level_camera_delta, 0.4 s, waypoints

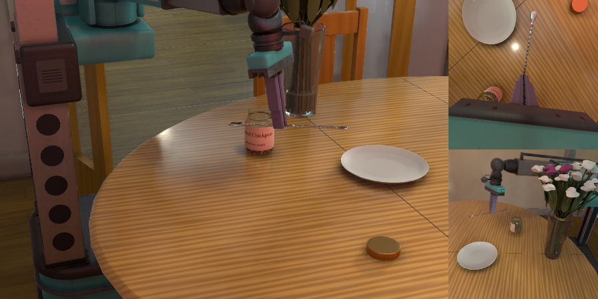R 118 548 1329, 15 98 -9, -50 0 -87, 3. Camera 686, 0 42 91, 100 1 0

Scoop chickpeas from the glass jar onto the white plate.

R543464601495458485498
